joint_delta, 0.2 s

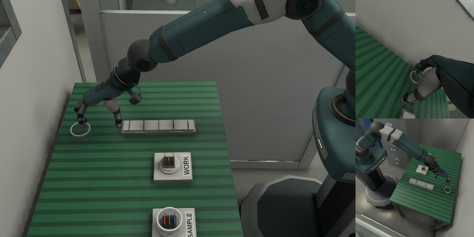R joints -12 41 78 20 6, 749 160 91, 5 8 -100, 99 12 6, 76, tips 15 2 124, 24 92 125, 6 92 125. Torso joints 517. Base. Camera 455 721 713, 10 -70 -71, -99 -16 1

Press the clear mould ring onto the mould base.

R516601317604461499t500500500i500499500m500500500 B500500500
